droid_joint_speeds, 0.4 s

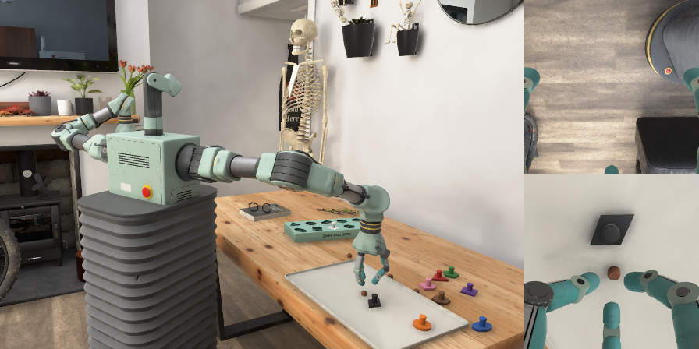R joints 66 110 -92 85 -101 79 24, 171 -713 59, 0 1 -100, -29 96 0, 29, tips 0 -22 147, 19 11 146, -20 11 147. L joints 151 89 -117 122 -145 165 -127, 276 457 288, 0 0 -100, 0 -100 0, 142, tips 0 82 147, 71 -41 147, -71 -41 147. Torso joints 308. Base. Camera -958 -1070 609, 82 53 -21, 55 -84 2

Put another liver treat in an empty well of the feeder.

[0.00, 0.00, -0.01, 0.00, 0.01, -0.01, 0.00, 0.80, 0.000, 0.000, 0.000, 0.000, 0.000, 0.000, 0.000, 0.000, 0.000, 0.00, 0.00, 0.00, 0.00, 0.00, 0.00, 0.00, 0.00, 0.000, 0.000, 0.000, 0.000, 0.000, 0.000, 0.000, 0.000, 0.000, 0.000, 0.000, 0.000, 0.000]
